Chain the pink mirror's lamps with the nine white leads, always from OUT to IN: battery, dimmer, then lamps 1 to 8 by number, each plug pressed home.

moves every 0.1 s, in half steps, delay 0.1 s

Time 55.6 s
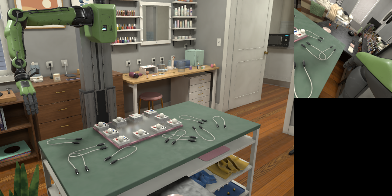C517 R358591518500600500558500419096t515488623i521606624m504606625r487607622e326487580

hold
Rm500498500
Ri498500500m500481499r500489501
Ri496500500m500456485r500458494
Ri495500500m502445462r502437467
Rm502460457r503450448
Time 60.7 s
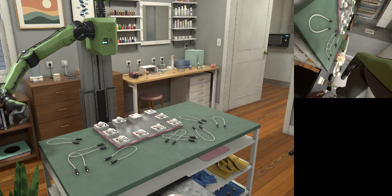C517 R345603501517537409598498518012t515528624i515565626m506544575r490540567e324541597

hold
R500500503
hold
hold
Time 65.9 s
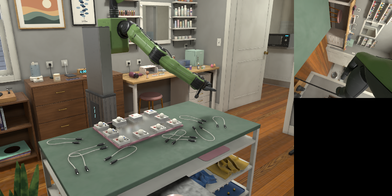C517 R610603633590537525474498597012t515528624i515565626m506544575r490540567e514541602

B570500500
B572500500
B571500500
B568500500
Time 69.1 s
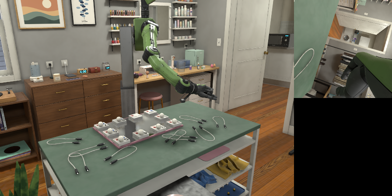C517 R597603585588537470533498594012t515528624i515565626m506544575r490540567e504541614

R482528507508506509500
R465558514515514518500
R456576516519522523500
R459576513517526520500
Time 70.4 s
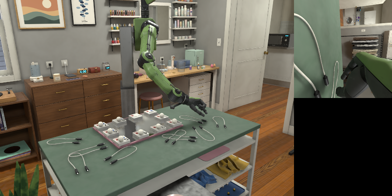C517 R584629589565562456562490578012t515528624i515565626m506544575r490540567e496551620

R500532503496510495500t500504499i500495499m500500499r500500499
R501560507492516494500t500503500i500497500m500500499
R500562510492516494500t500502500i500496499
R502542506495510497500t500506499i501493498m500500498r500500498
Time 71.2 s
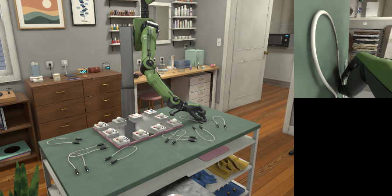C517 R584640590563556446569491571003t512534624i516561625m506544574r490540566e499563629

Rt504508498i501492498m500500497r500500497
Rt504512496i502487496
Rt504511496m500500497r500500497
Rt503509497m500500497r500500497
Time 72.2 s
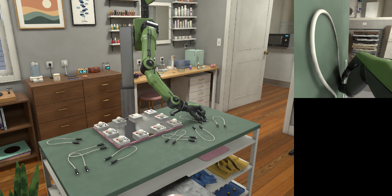C517 R585640590563556446569490572000t513537623i516559625m507544567r490541559e499563629

R496504498i502488496m500500497r500501498
R496500498500500503500
R497490497501498504500
R497478497503494503500m500501499r500501500
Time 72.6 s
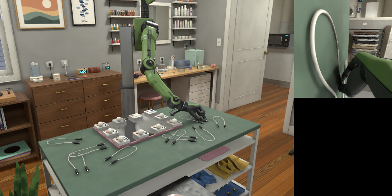C517 R585640590563556447569491572000t513537623i516559625m507544564r490542556e499562629

R499466498503492503500t502507498i502491497
R497468500503492503500t501504499i501495499
R498474501503494503500t500503499i500496499m500500501r500500501
R500484503501496502500m500499502
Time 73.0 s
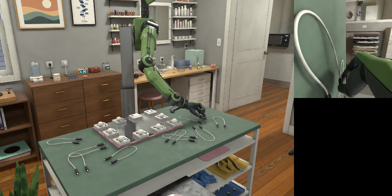C517 R584635589564559450566491575001t514536624i516558625m507545563r490543556e497557624

R500494500501498502500r500499502
R500498500t501504499m500500502
hold
hold
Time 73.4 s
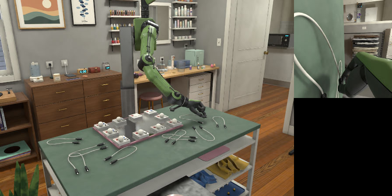C517 R584634589564560452565491576001t513536624i516559625m507544565r490542558e496555623

R502492499503498497500
R502484496506496498500
R504474492509496498500
R504468489513494497500
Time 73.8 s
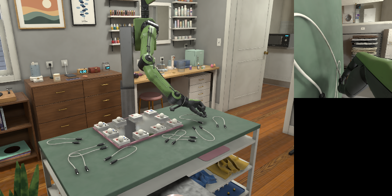C517 R584632589565560454564489576001t513535624i516559625m507545566r490542558e496554622

R504456486516492494500
R506446485519490495500
R507434484523488496500
R507426481527488498500
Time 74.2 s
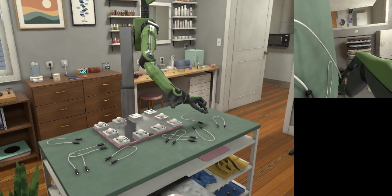C517 R585624587569563465559479578001t513535624i516559625m507545566r490542558e498549618

R506414479530486501500
R506402479532486504500t500505499i501494498
R507396481534486506500t500507498i501493498m500500499r500500499
R507392481533488509500t500508498i501492498m500500498r500501499
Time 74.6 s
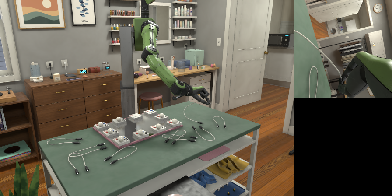C517 R587607583571569485552463577001t513535624i516558625m507545566r490542558e503539613

R507390481530490511500t501509497i502491497r500501498
R507388481529492513500t502511497i502490496m500500498
R507390481527494514500i502489496
R509388482527498514500
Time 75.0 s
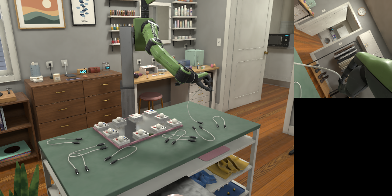C517 R588585580566575506550450571000t512536624i517557625m507545564r490543556e510527609

R511392485527500517500
R512400490527502517500t502511496
R514410499524502516500
R517418504524504516500t502510497i501491497
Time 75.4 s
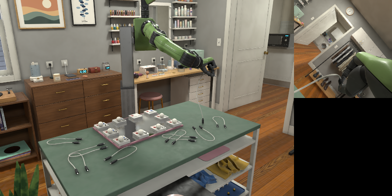C517 R590563577557579521555443561000t512536624i517557625m507545563r490543556e515517607

R520430512527506517500t502506498i500495498
R525442518528506518500t502504499i500497499m500500501
R530456527528506518500m500500502r500499501
R535466533528506518500r500499502
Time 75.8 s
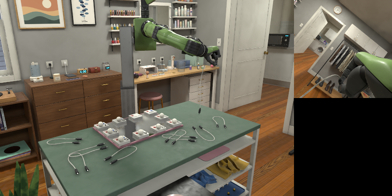C517 R593548579548581535564441548001t512535624i516558625m507545563r490543556e519510606

R537478542529506520500m499500502
R538486546531506521500
R536494550529506520500
R535498549527506520500
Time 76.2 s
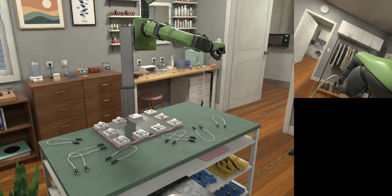C517 R601543588539578549575442533001t512535624i516558625m506544565r490542558e520507606

R529500544522506518500
R525500539520504515500i501496499
R520500533516504510500
R517500527512504508500
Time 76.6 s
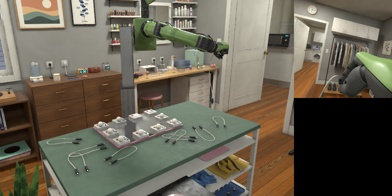C517 R606542598531573561583448521001t512535624i516558625m506544566r490542558e520506606

R511500519509504508500i500496499
R509500514507502505500
R505498509504502502500
hold
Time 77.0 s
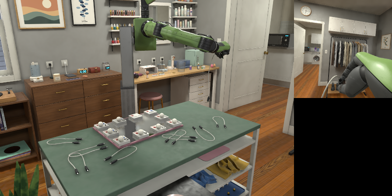C517 R609542602528570566586451515001t512535624i516558625m506544566r490542558e520506606

hold
hold
hold
hold
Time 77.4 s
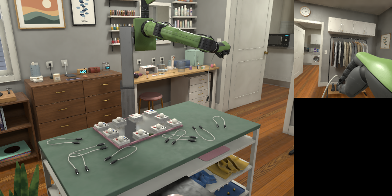C517 R610542603529569566586451514001t512535624i516558625m506544566r490542558e520506606

hold
R497500500
hold
hold
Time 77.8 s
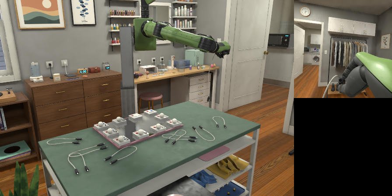C517 R609542602529569566586451514001t512535624i516558625m506544566r490542558e520506606

hold
hold
hold
hold
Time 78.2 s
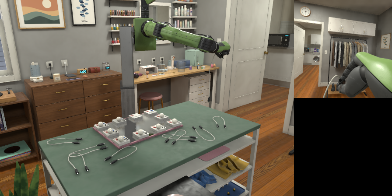C517 R609542602529569566586451514001t513535624i516558625m506544566r490542558e520507606

B500500499
B500500494
B500500484
B500500471
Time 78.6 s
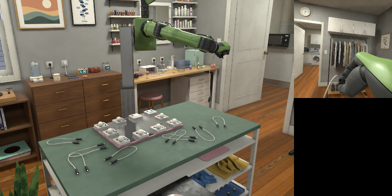C517 R609542602529569566586451514001t513535624i516558625m506544566r490542558e519507606

B500500459
R496498498 B500500448
R496500498 B500500439
B500500431
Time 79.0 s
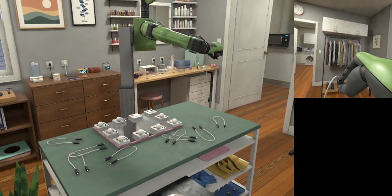C517 R594542589536569563587451505001t513535624i516558625m506544566r490542558e506506603

R497500500 B500500426
B500500421
R497498500 B500500418
B500500417
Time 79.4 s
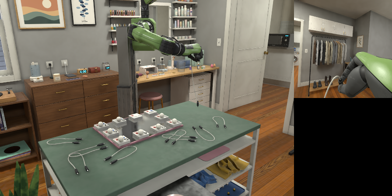C517 R562542569548569554586451487001t513535624i516558625m506544566r490542558e479507601

B500500418
B500500421
B500500425
B500500431
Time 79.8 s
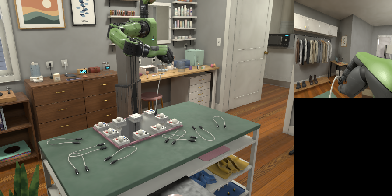C517 R523542555559569541581451467001t513535624i516558625m506544566r490542558e449507605

B500500441
R504500502 B500500450
B500500461
B500500472
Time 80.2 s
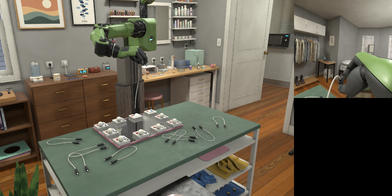C517 R491542551566569530573451453001t513535624i516558625m506544566r490542558e428507613

R504498502 B500500484
R507498502
hold
R503500500501500502500
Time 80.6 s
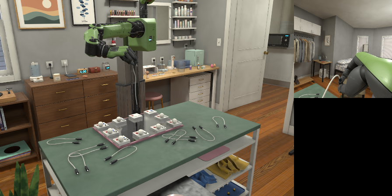C517 R481542551567569527571451449001t513535624i516558625m506544566r490542558e421507617

hold
hold
hold
hold
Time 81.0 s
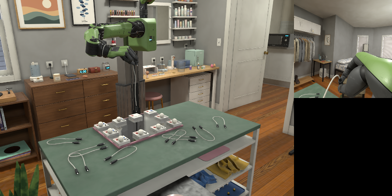C517 R482542551567570527571451449001t513535624i516558625m506544566r490542558e422506616

hold
hold
hold
hold
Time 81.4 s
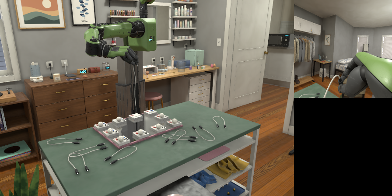C517 R482542551567570527571451449001t513535624i516558625m506544566r490542558e422506616

hold
hold
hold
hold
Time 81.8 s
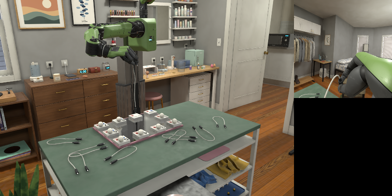C517 R482542551567570527571451449001t513535624i516558625m506544566r490542558e422506616

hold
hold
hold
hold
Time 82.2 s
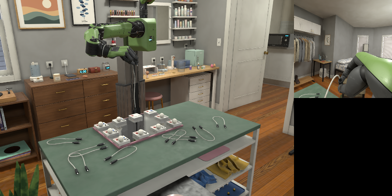C517 R482542551567569527571451449001t513535624i516558625m506544566r490542558e422506616

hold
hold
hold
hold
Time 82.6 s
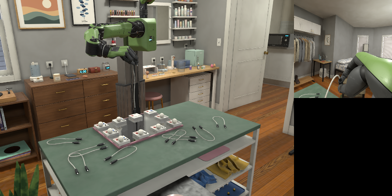C517 R482542551567569527571451449001t513535624i516558625m506544566r490542558e422506616

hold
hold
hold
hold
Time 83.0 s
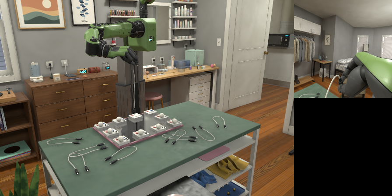C517 R482542551567570527571451449001t513535624i516558625m506544566r490542558e422506616

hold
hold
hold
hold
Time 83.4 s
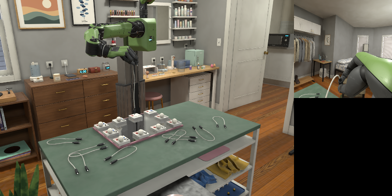C517 R482542551567570527571451449001t513535624i516558625m506544566r490542558e422506616

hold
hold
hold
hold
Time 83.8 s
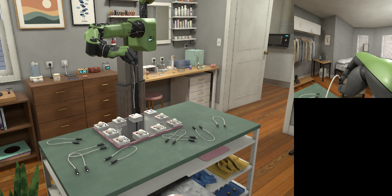C517 R482542551567570527571451449001t513535624i516558625m506544566r490542558e422506616

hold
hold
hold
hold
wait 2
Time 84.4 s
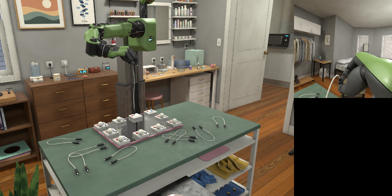C517 R482542551567570527571451449001t513535624i516558625m506544566r490542558e422506616

R499510498500502503500
R496522495500506503500
R494534492499508506500
R492544491501512507500
R487558490500514510500
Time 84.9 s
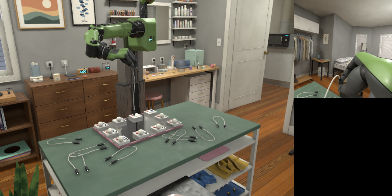C517 R481546550566571525570453447001t513535624i516558625m506544566r490542558e421507617

R484572493500516513500
R483588504503514516500
R485596520506510516500
R488596539510504515500t502506499i501493498
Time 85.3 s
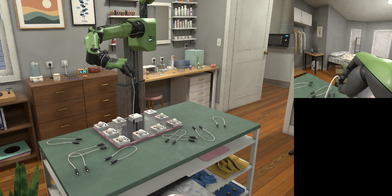C517 R478561548562576519569459439001t513535624i516558625m506544566r490542558e420511618

R492590553513498513500t502507498i501492497m500500499
R495582566515494508500t502508498i501491497m500500498r500501499
R496574576518490506500t502510497i501491497r500501498
R494570580519490505500t502509497i501492497
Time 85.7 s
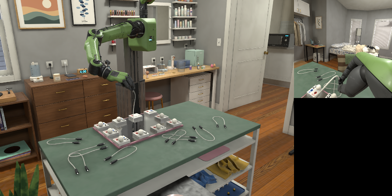C517 R476580559556579526572471437001t513535624i516557625m506545565r490542558e417515620

R492566584519490505500t502510497i502491497m500500499
R491566586518494503500t501509497i501492497
R492564584517496504500t502510497i502491497
R492568584514500504500t502509498i501492498
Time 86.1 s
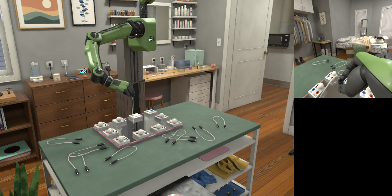C517 R475594576552576540576481438000t513536624i516557625m506545563r490543556e414519624

R494568583509504505500t502510497i501491497
R493572576505510506500t502508498i501492497
R490574566502516509500t502510497i502490496
R488562549500516510500t502511497
